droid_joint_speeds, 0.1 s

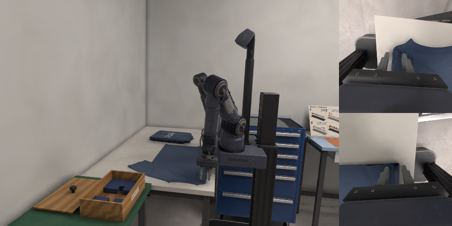R joints 6 43 -47 147 -48 -23 -82, 201 -322 32, 7 0 -100, -100 0 -7, 33. L joints 53 32 7 148 -138 22 0, 203 316 33, 6 0 -100, 100 0 6, 34. Torso joints 573. Base. Camera 164 1645 614, 18 -97 -17, -98 -19 2

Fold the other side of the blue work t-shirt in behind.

[-0.10, -0.53, 0.06, 0.04, -0.24, 0.59, 0.18, 0.65, -0.80, -0.40, -0.65, 0.00, 0.96, -0.45, -0.68, 0.65, 0.001, 0.000, 0.000, 0.00]
